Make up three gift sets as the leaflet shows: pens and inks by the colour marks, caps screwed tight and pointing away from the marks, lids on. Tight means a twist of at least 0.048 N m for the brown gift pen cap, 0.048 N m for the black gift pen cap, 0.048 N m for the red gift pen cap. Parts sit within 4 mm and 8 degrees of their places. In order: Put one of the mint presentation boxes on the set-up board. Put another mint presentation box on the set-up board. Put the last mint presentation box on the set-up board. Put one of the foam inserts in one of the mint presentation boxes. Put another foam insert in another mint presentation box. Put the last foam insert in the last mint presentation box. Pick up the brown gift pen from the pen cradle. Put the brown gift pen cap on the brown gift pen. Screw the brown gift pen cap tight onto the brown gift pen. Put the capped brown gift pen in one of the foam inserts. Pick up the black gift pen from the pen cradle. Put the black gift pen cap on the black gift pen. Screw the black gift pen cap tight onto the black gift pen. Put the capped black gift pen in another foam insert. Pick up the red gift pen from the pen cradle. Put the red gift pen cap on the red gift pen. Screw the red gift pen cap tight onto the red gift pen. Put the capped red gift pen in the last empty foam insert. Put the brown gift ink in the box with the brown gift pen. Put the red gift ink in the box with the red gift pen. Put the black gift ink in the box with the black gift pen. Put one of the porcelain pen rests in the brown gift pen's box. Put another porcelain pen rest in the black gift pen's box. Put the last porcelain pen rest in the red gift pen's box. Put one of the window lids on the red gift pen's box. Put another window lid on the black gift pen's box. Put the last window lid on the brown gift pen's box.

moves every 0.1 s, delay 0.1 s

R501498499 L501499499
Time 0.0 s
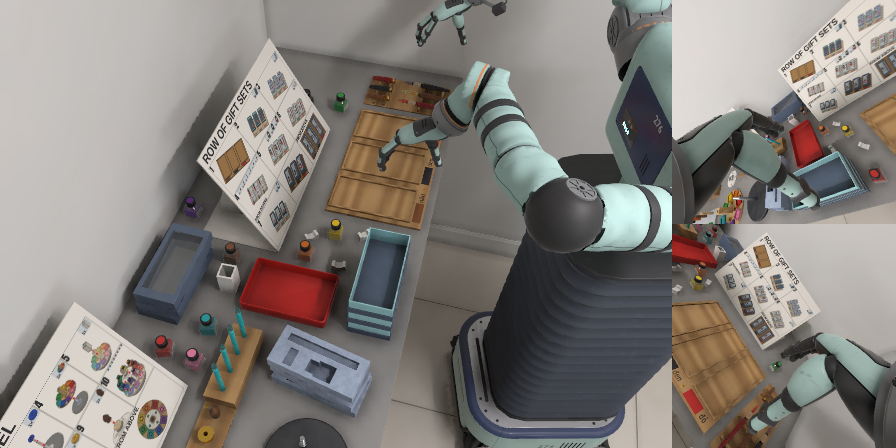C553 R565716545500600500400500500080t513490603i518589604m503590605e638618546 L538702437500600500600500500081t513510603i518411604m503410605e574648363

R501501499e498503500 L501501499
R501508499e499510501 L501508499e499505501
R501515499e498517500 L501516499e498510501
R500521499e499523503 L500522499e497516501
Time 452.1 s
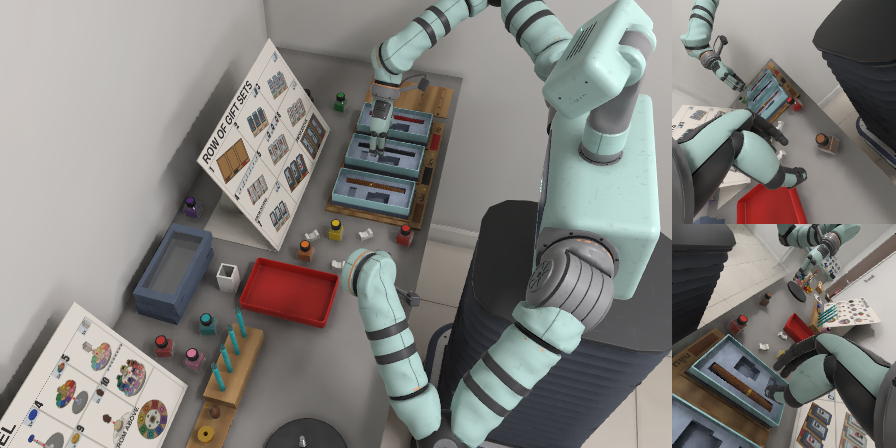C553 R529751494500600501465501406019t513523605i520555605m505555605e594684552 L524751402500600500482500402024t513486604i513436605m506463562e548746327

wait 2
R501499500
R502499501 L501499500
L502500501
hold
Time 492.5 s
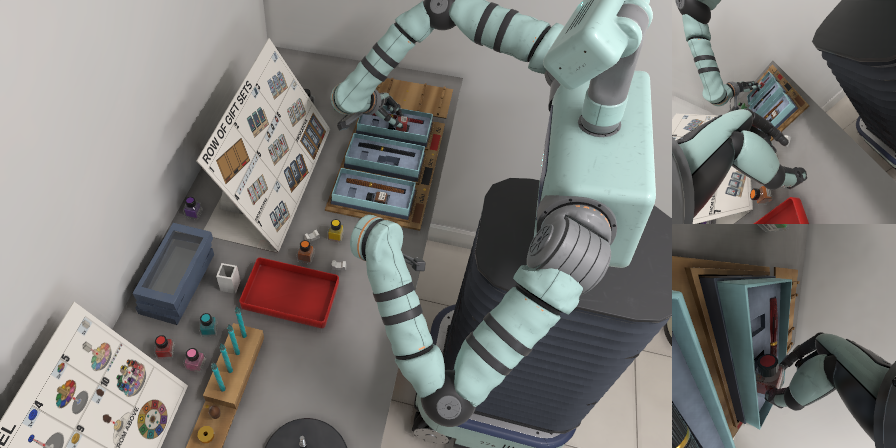C553 R545773542572567484519504598016t510520604i514559605m505538553e563692540 L529751420500600500481500402024t513486604i513436605m506463562e551746344

hold
hold
Rt506520494
hold
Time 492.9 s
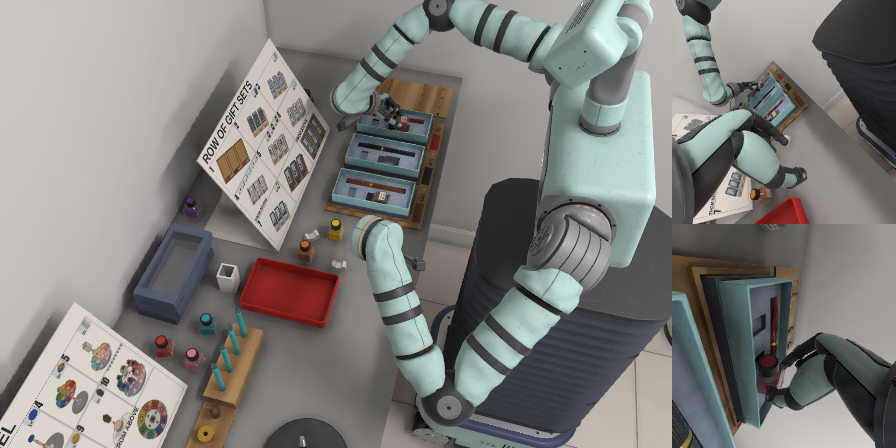C553 R545773542572567484519504598016t510520604i514559605m505538553e563692540 L529751420500600500481500402024t513486604i513436605m506463562e551746344

hold
hold
hold
R502500499501501500500
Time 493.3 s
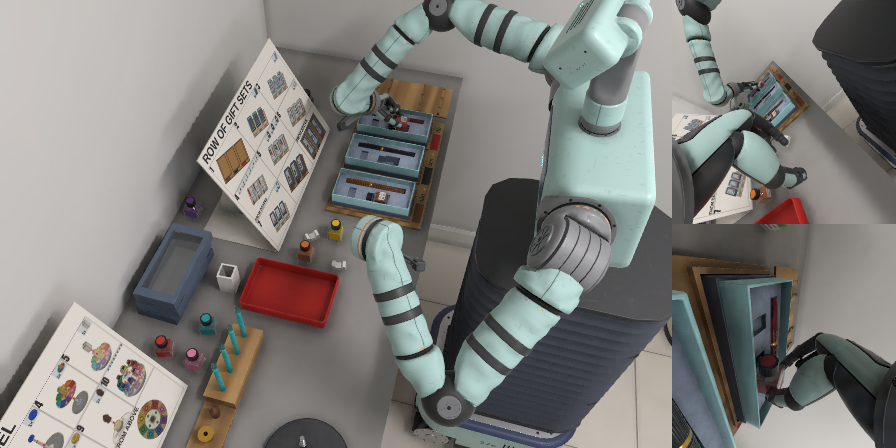C553 R545773542572567484519504598016t511520604i514560605m505538553e563692540 L529751420500600500481500402024t513486604i513436605m506463562e551746344

R502500500501502500500
R502499500501502500500
R502498500501503500500t507520494
R502499500502504500500
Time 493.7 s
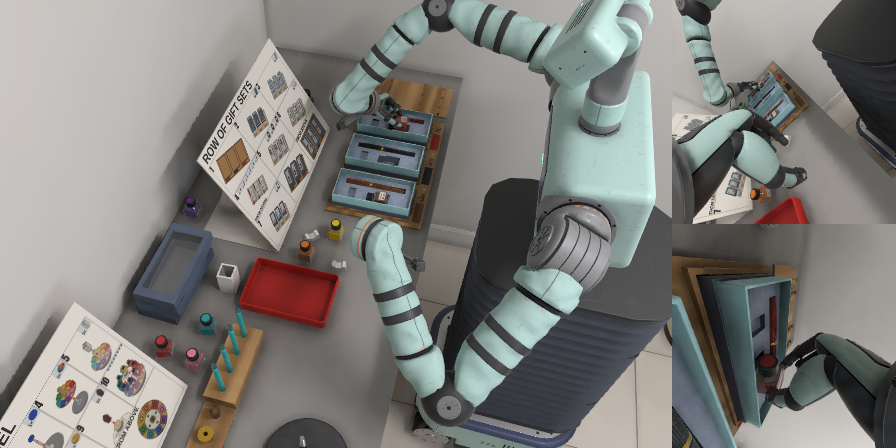C553 R545773542572567483521502598016t511520604i514560605m505538553e562692540 L529751420500600500481500402024t513486604i513436605m506463562e551746344

R502499500502504500500
R501499500502503499500
R501499501502503499500
R501500501502503500500
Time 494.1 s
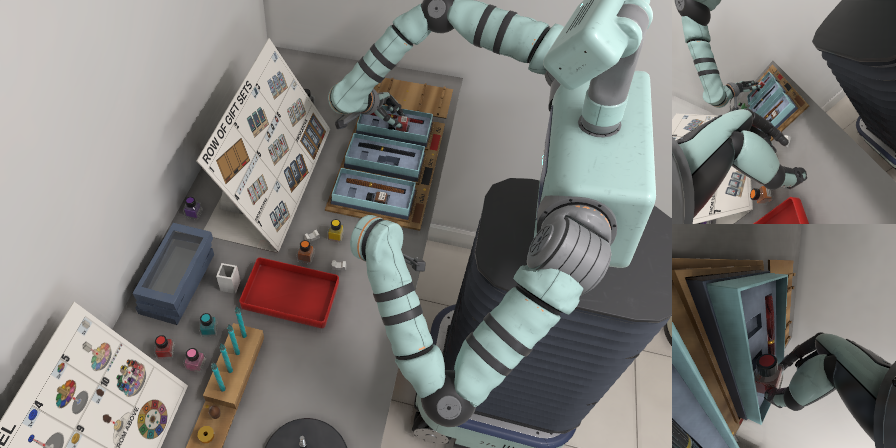C553 R545773542572567481527500596016t512520604i514559605m505538553e562692539 L529751420500600500481500402024t513486604i513436605m506463562e551746344

R501500500502502500500
R501501499503500500500
R501501499503499500500
R501501499502500499500t508520494
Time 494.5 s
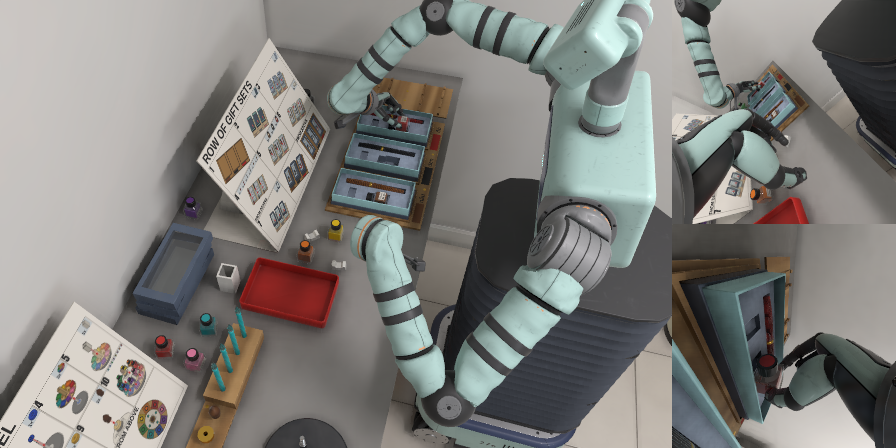C553 R545773542571568482528496596016t511520604i514560605m505538553e561692537 L529751420500600500481500402024t513486604i513436605m506463562e551746344

R501502499501500499500
R502502500501499500500e500505500
R502502499e500505501
R501502499501500500500
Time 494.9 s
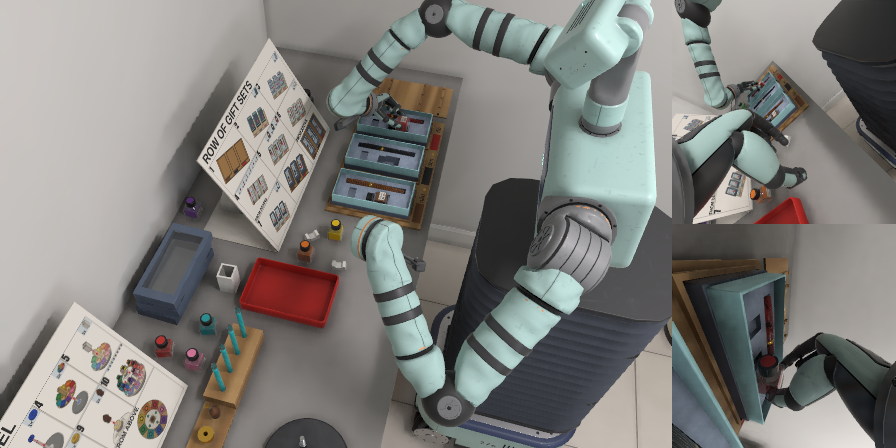C553 R545773542572567483527495596015t511520604i514560605m505538553e561693537 L529751420500600500481500402024t513486604i513436605m506463562e551746345

hold
Rt510519494i501478493
hold
R502501500
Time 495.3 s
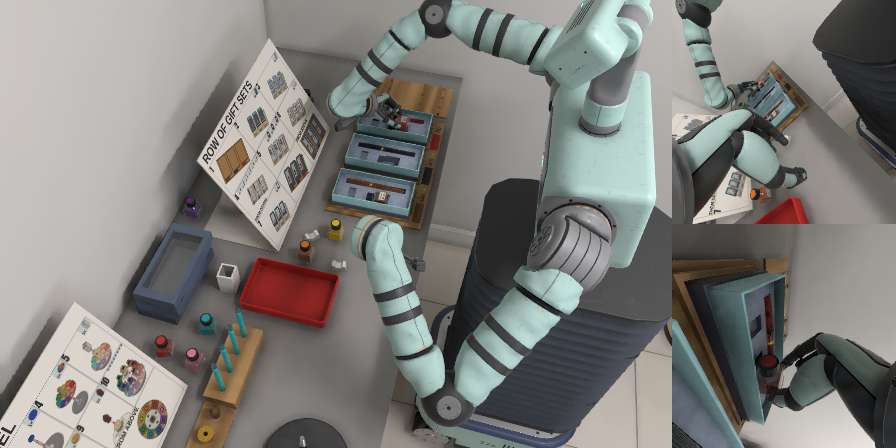C553 R545773541572567484527494596015t511521604i513560605m505538553e560693537 L529751420500600500481500402024t513486604i513436605m506463562e551746345

hold
hold
hold
hold
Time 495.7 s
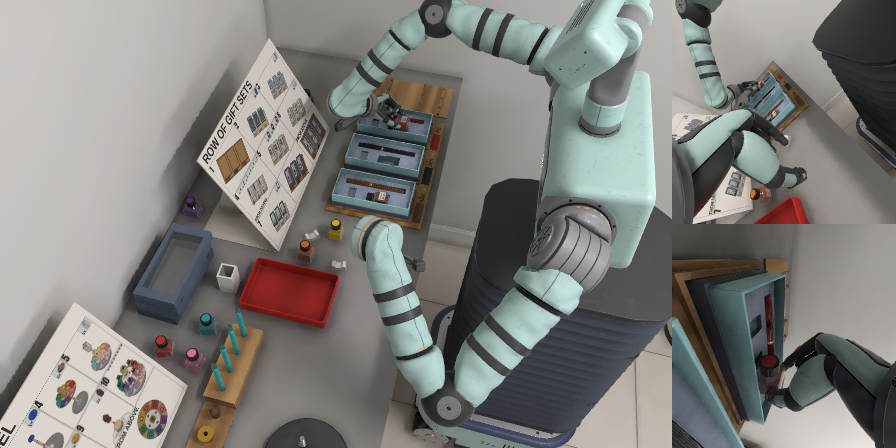C553 R545773541572567484527494596016t511520604i512560605m505538553e560693537 L529751420500600500481500402024t513486604i513436605m506463562e551746344

hold
hold
hold
hold
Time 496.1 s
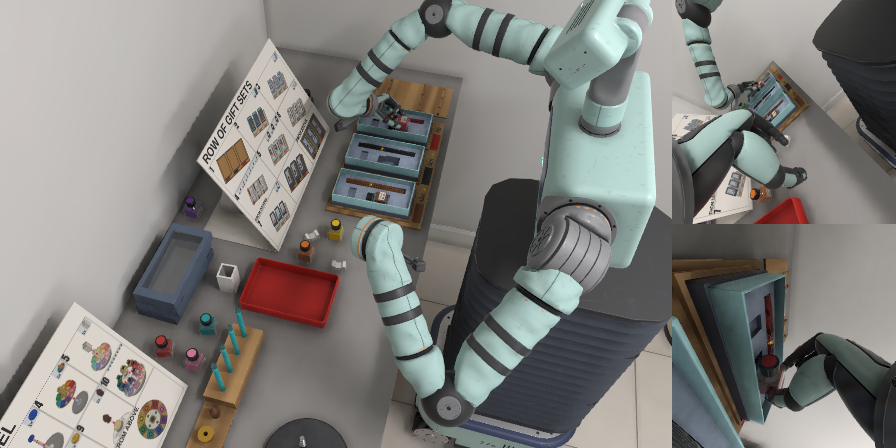C553 R545773541572567484527494596016t511520604i512560605m505538553e560693537 L529751420500600500481500402024t513486604i513436605m506463562e551746344

hold
hold
hold
hold
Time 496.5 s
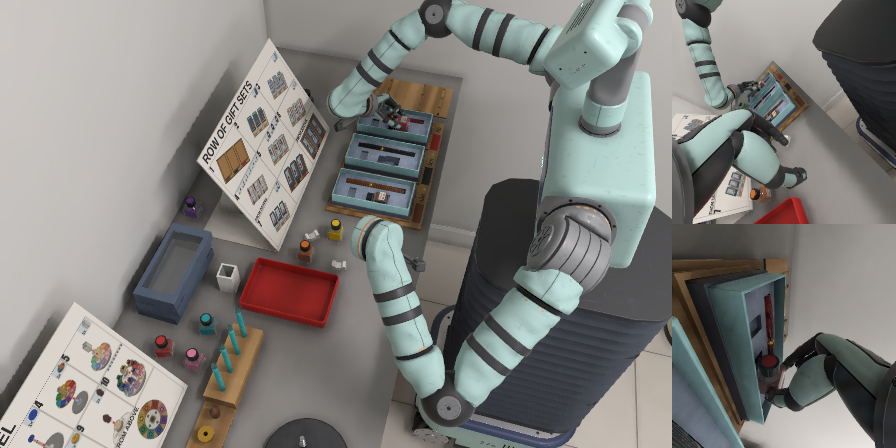C553 R545773541572567484527494596016t511520604i512560605m505538553e560693537 L529751420500600500481500402024t513486604i513436605m506463562e551746344

R502500501
R502499501
R502499501
R502500501501500500500
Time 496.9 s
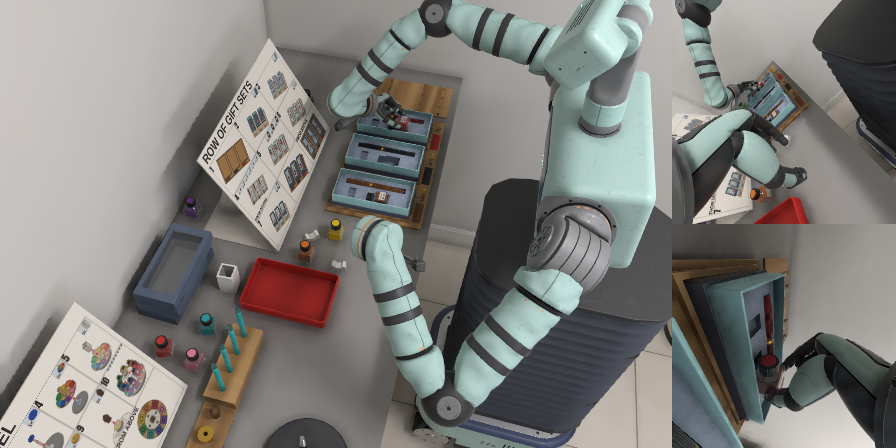C553 R545773541572567484527494596016t512520604i512559605m505538553e561693537 L529751420500600500481500402024t513486604i513436605m506463562e551746344

R501500502502500500500
R501500502502500500500
R502501501502500499500
R502500501503500499500t504522494i503482494
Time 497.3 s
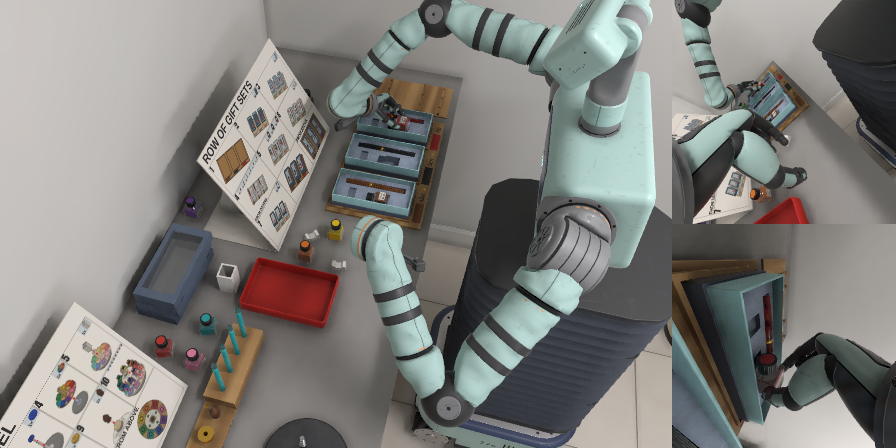C553 R545773542572567485527492596017t516518604i512558605m505538553e560693537 L529751420500600500481500402024t513486604i513436605m506463562e551746344

R502501501
R502501500502501500500
R502501500
hold
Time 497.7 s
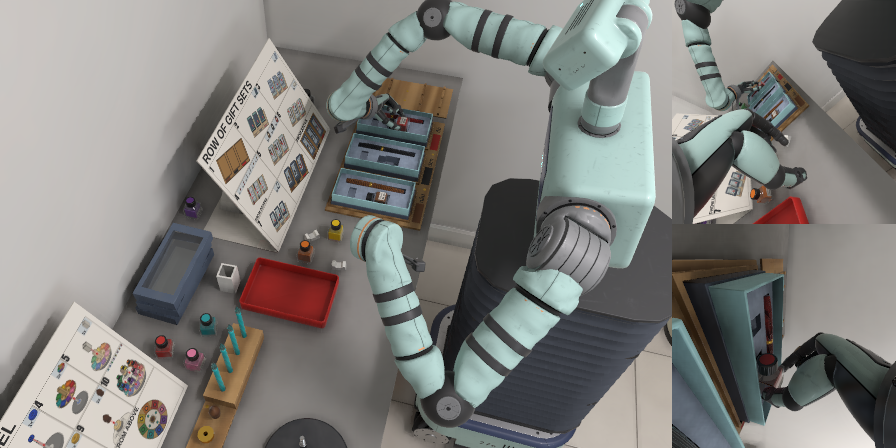C553 R545773541573567487527489596017t515518604i512558605m505538553e559694535 L529751420500600500481500402024t513486604i513436605m506463562e551746344

R502501500t504522494i503481494
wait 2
R502500500500499500500
R502500500499499501500
R502500500498499501500
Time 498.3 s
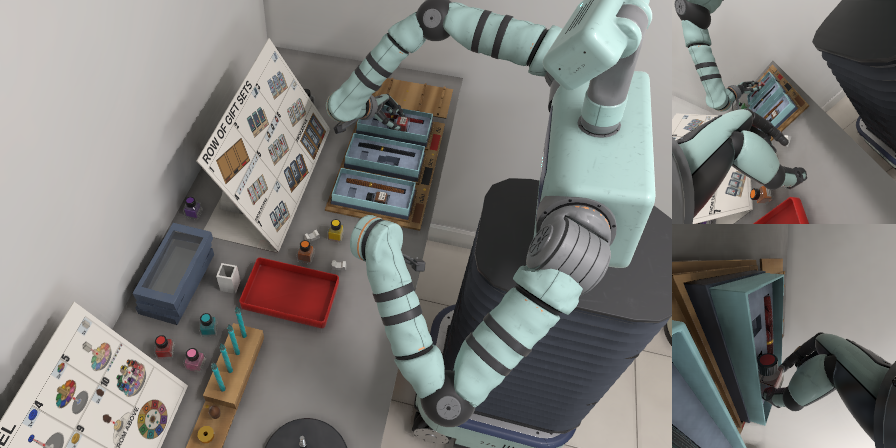C553 R545774541573567487527489596016t514519604i512558605m505538553e559694535 L529751420500600500481500402024t513486604i513436605m506463562e551746344

R502499500498499501500
R502499500498500500500t503521494
R502500500498500500500
hold
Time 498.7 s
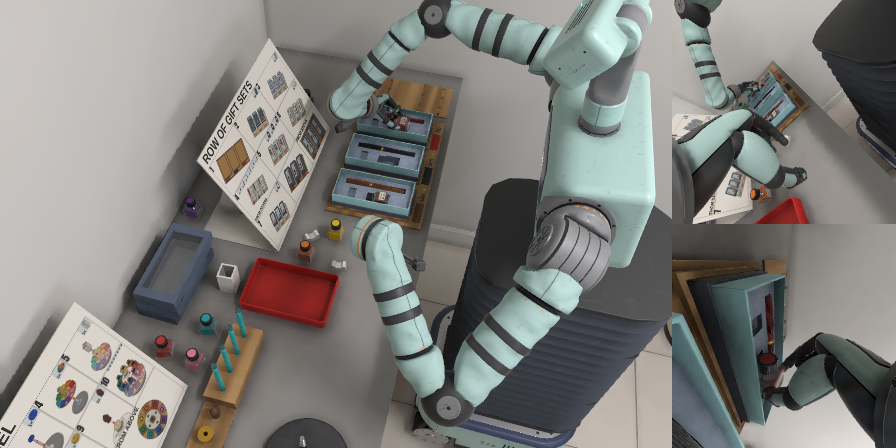C553 R545774541573567486526492596016t515519604i512558605m505538553e560693536 L529751420500600500481500402024t513486604i513436605m506463562e551746344

R502500500499499501500
hold
Rt501516496i503485496
Rt500505499i501495499
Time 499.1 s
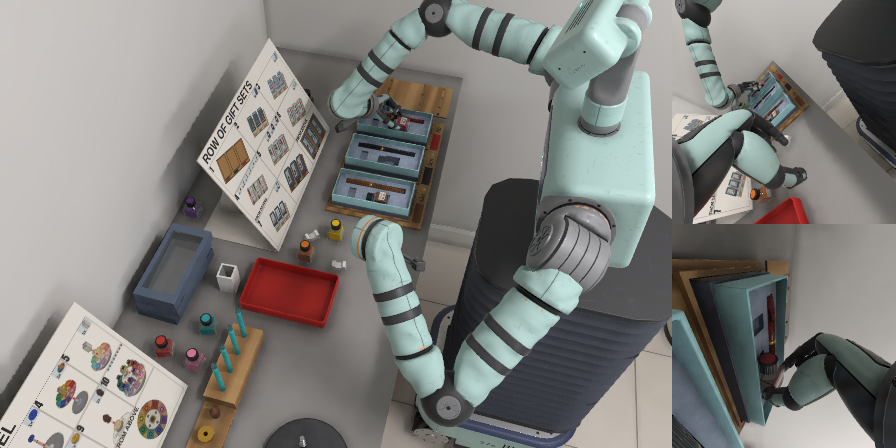C553 R545774541572568485525494597016t515519604i512559605m505538553e561693537 L529751420500600500481500402024t513486604i513436605m506463562e551746344

Rt500499500i500501500
Rt500498500
Rt501498500i500501500
Rt501497500i500501500
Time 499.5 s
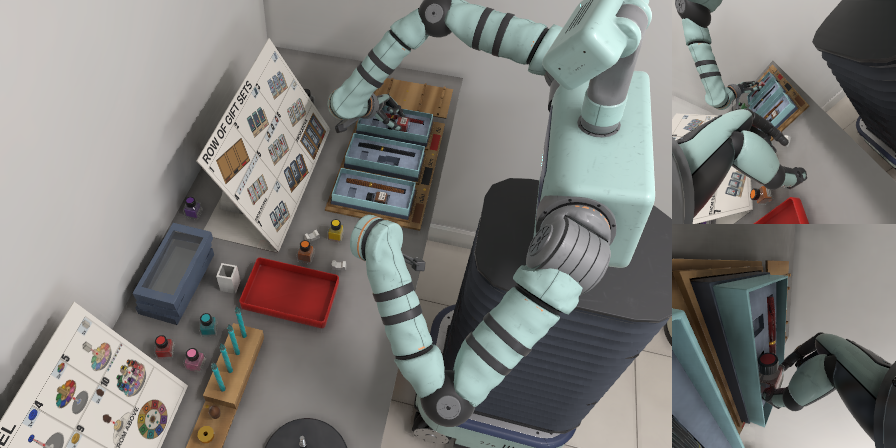C553 R545774541572568485525494597018t514518604i512561605m505538553e561693537 L529751420500600500481500402024t513486604i513436605m506463562e551746344

Rt501496500i500503500
Rt501495500
Ri499501500
Rt502496500
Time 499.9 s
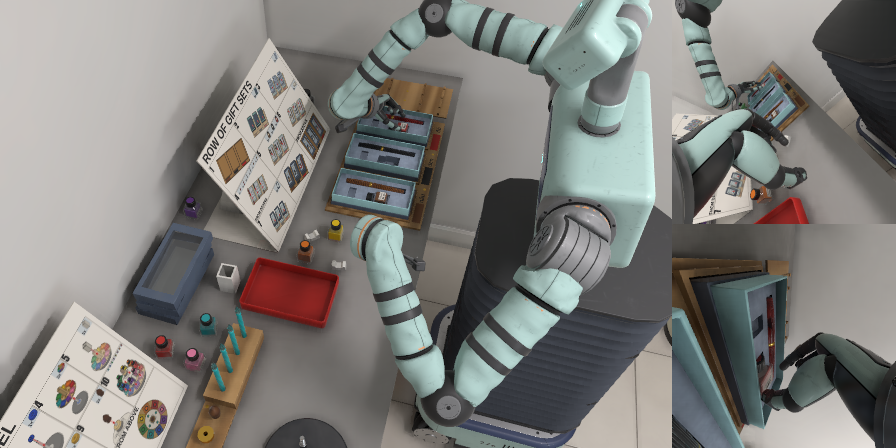C553 R545774541572568486525494597022t514516604i512564605m505538553e561693537 L529751420500600500481500402024t513486604i513436605m506463562e551746344

Rt502495501i500499500
hold
hold
hold
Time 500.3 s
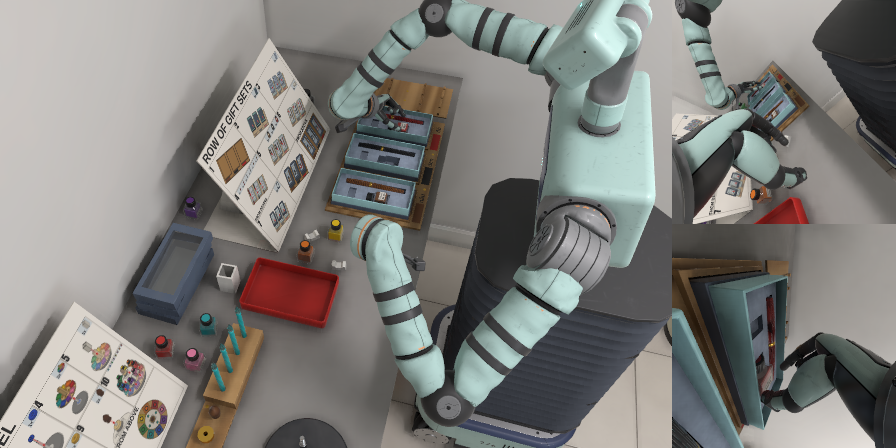C553 R545774542572568486525494597023t514515604i512563605m505538553e561693537 L529751420500600500481500402024t513486604i513436605m506463562e551746344

hold
Rt503496500
hold
Rt503495500
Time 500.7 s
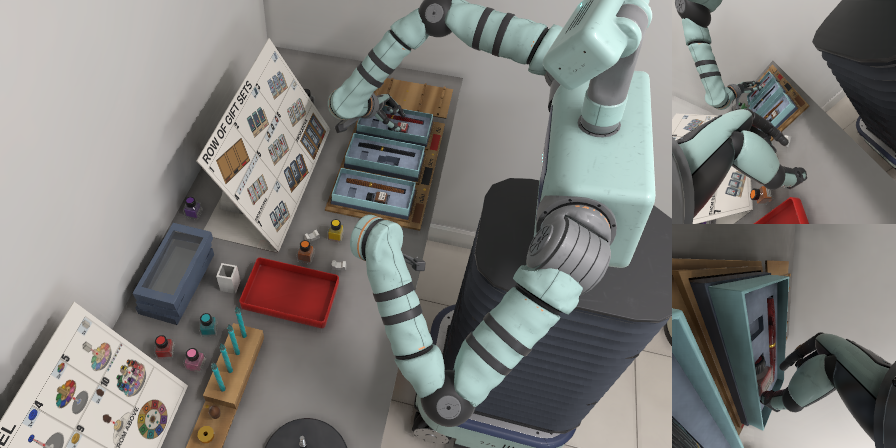C553 R545774542572568485525494597023t514514605i512563605m505538553e561693537 L529751420500600500481500402024t513486604i513436605m506463562e551746344

Lt500501500i500499500
R501498499 L502497502500498500500t500505500i500495500
R501495499t503496500 L503495505500495500500
R501488500 L504493511500491500500
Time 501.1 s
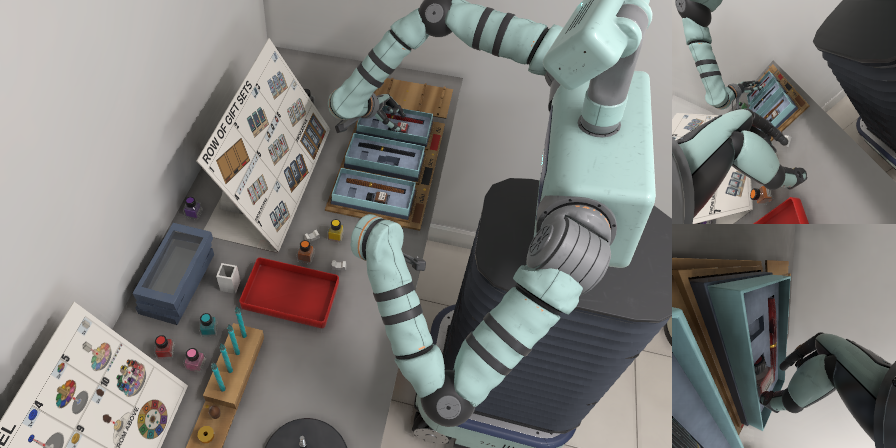C553 R545774541572568485525494597024t515514604i512563605m505538553e561693537 L529751420500600500482500402025t513487604i513435605m506463562e551746344

R501479499 L506491517500486500500
R502469494500499502500t498501500m500499504 L507492521500482500500e492501512
R502462487501497505500t497503500i501501500m500498506 L508494523501480500500e492503515
R502458478501494508500t497504500m500498506 L509497524501479500500e491502516
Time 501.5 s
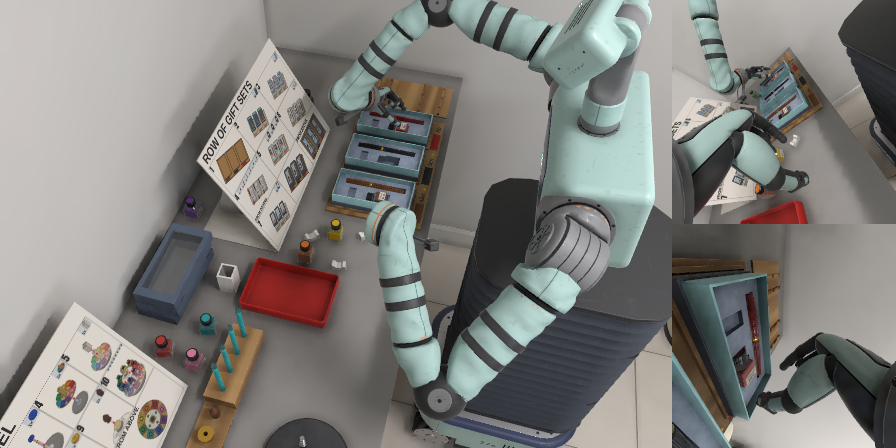C553 R545765540571569486524495597027t517511604i512563605m505537553e562685538 L530748427500600499502499400031t513490604i513431605m506463562e548745348

R503456469501492511500t498503500m500500505e511459496 L509499525501479500500e489502519
R503455464501491514500m500501504e512455488 L508502523500480501500e489502520
R503457462501491515500t499501500e512452479 L507505522500482500500e491503521
R503458461500491514500e514453475 L506505517501485500500
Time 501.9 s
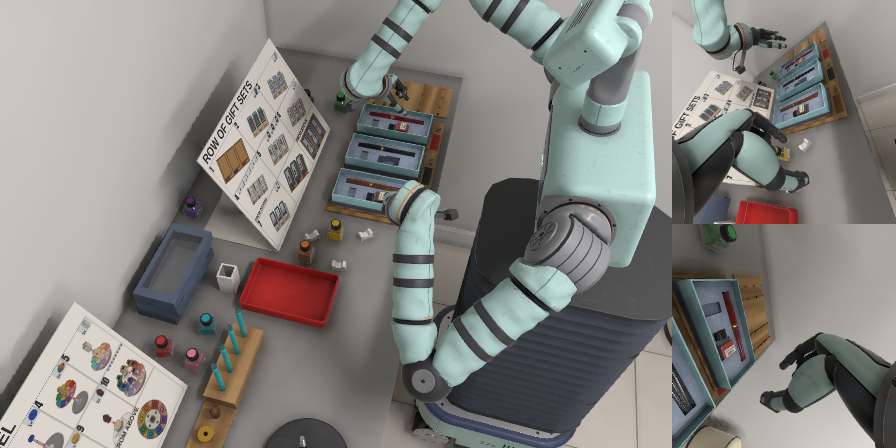C553 R546747528559580495514496599023t514514604i513564605m505536560e567665535 L534748438500600499534499406031t513490604i513431605m506463562e543745355

R503458460499491515500m500500501e517456474 L505504512501490501500
R504459459499490515500e520458472 L504502506500495501500
R504459459499490515500e522462474 L502500502500498500500
R504460459498490516500e526465474
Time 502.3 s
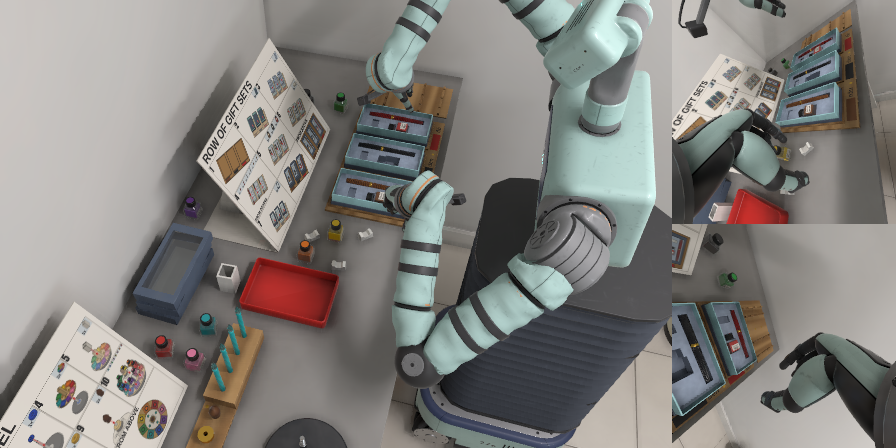C553 R546730511539592503499497600023t513514605i513564605m505536562e575645524 L536751443500600500549500413031t513490604i513431605m506463562e541747361

R504462458497490516500e528468474
R504464459496490515500
R503467462496491515500
R503474469496492512500
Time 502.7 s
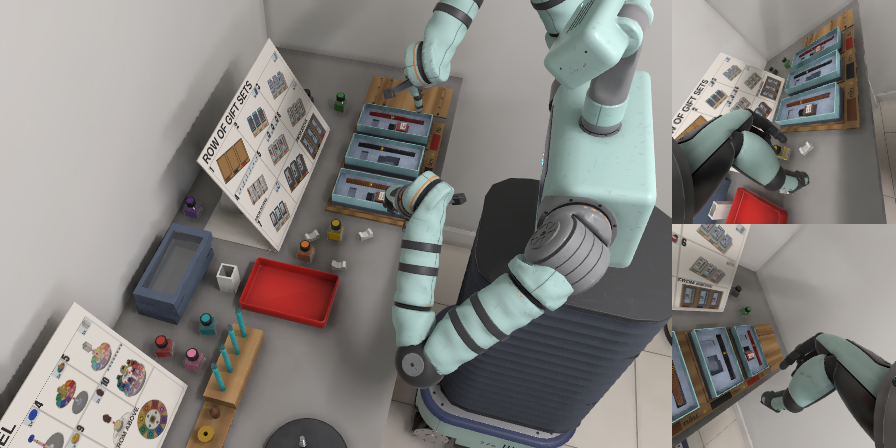C553 R546712490512599503482499598023t513514605i513564605m505536562e590629512 L536751443500600500549500413031t513490604i513431605m506463562e541747361

R503483479497494508500
R502491489498497505500
R501496496
hold
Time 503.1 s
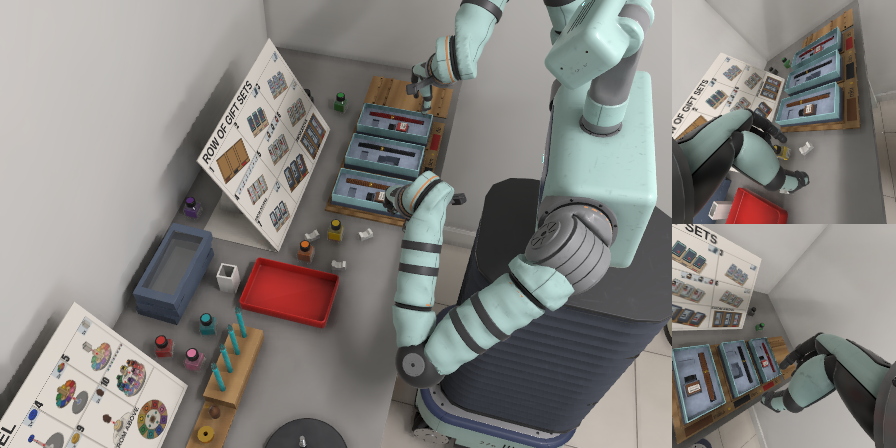C553 R546706482500600500475500597023t513514605i513564605m505536562e593626510 L536751443500600500549500413031t513490604i513431605m506463562e541747361

hold
hold
B500499496
B502495487
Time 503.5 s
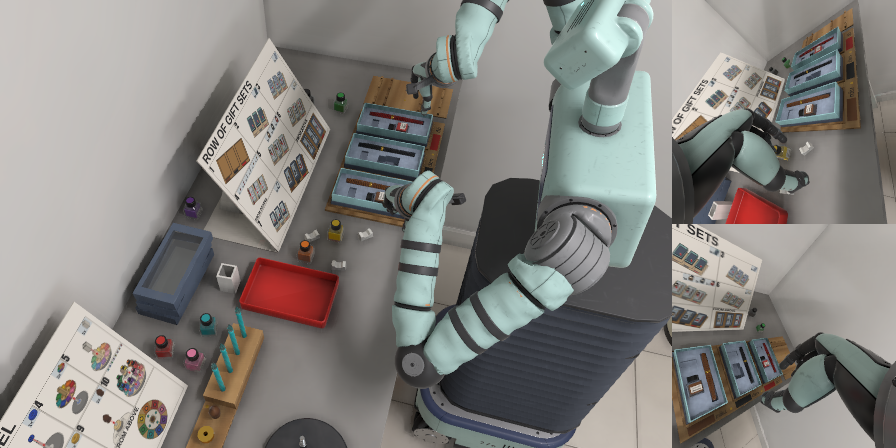C553 R546706482500600500475500597023t513514605i513564605m505536562e593626510 L536751443500600500549500413031t513490604i513431605m506463562e541747361

B503491474
B504486462
B505482451
B506478442
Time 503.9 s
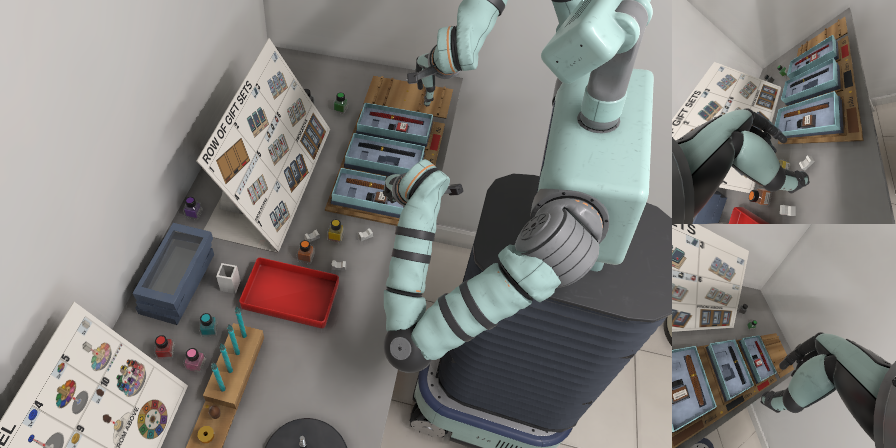C553 R550706494500600500485500599023t513514605i513564605m505536562e602626520 L536751457500600500541500409031t513490604i513431605m506463562e533747378

B506476434
B506474429
B507473426
B507472426
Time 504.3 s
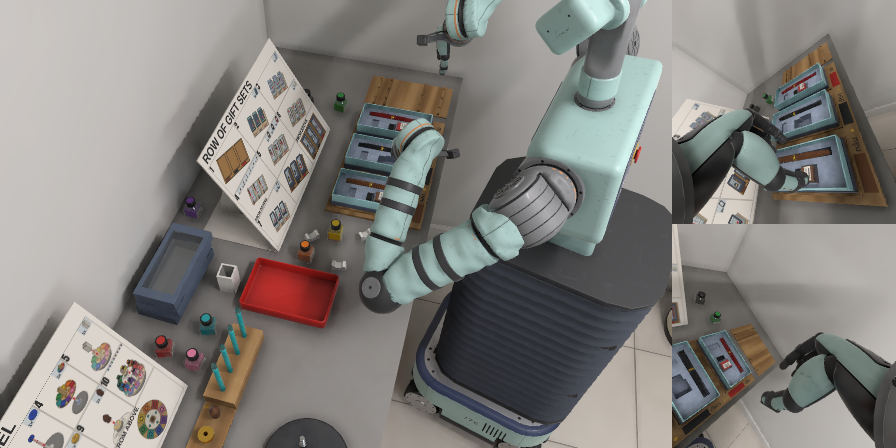C553 R565706520500600500505500600023t513514605i513564605m505536562e620626534 L543751486500600500521500402031t513490604i513431605m506463562e523747411

B507473428
B507475432
B506477438
B505480446
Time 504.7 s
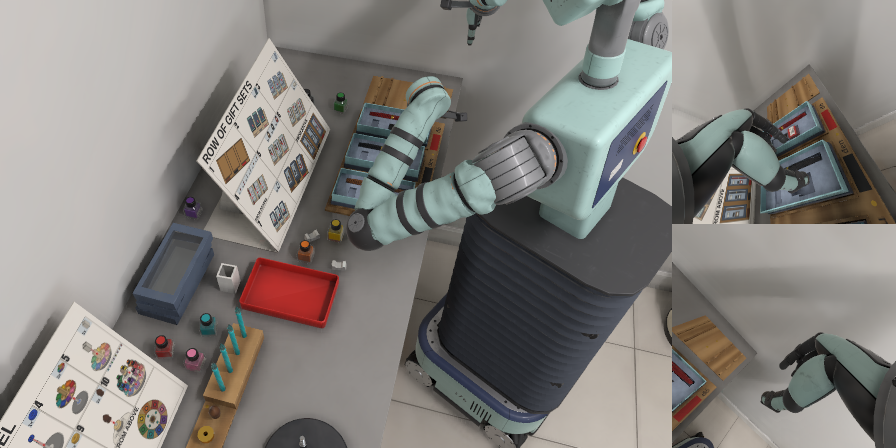C553 R585706544500600500526500596023t513514605i513564605m505536562e641626545 L556751516500600500499500400031t513490604i513431605m506463562e521747445

B504484457
B503489469
B502493482
hold
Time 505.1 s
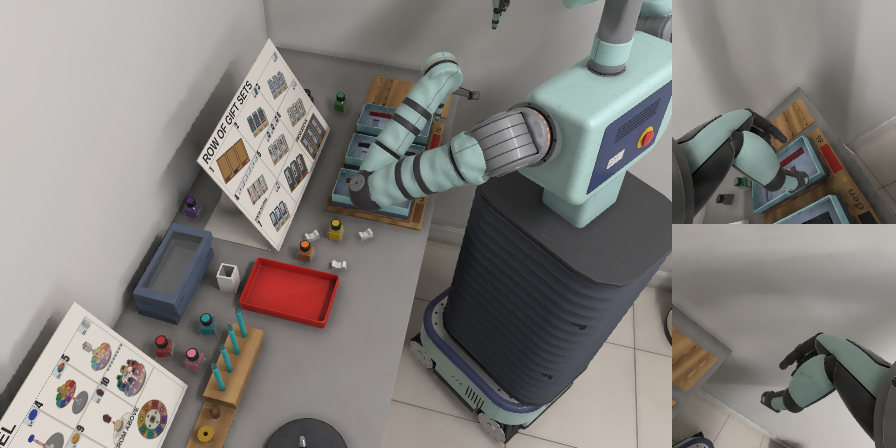C553 R598706555500600500538500593023t513514605i513564605m505536562e652626549 L567751530500600500488500401031t513490604i513431605m506463562e522747461

hold
hold
hold
hold
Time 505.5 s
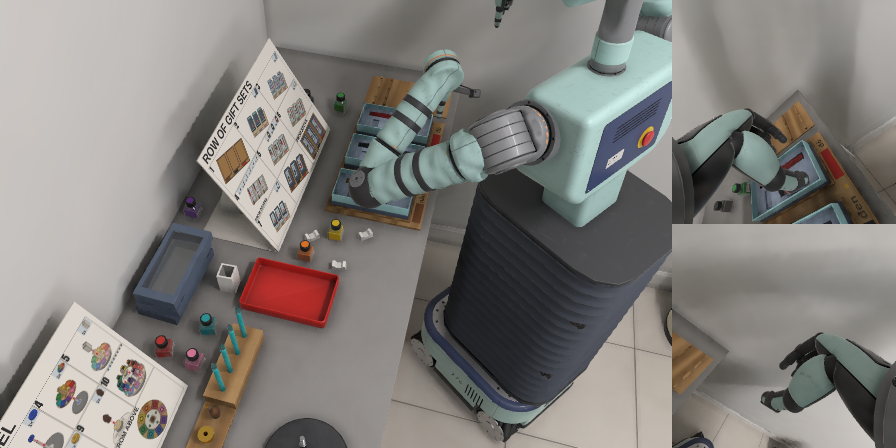C553 R598706555500600500538500592023t513514605i513564605m505536562e652626549 L567751530500600500487500401031t513490604i513431605m506463562e522747461

hold
L495500503500497500500
L486501507500492500500
L474502512500486501500
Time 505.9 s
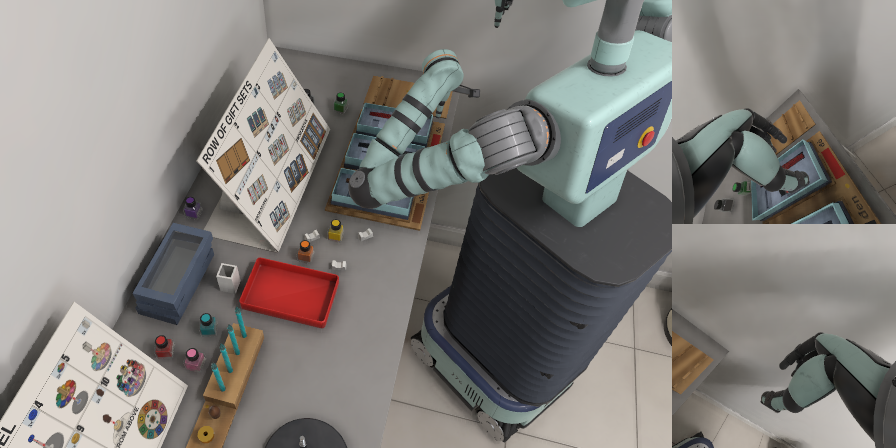C553 R598706555500600500538500592023t513514605i513564605m505536562e652626549 L566751531500600500489500401031t513490604i513431605m506463562e522747461

L464504517500481501500e501501499
L460506521500478500500e503503501
L458506522501477501500e502502504
L457506522501477501500e502501507
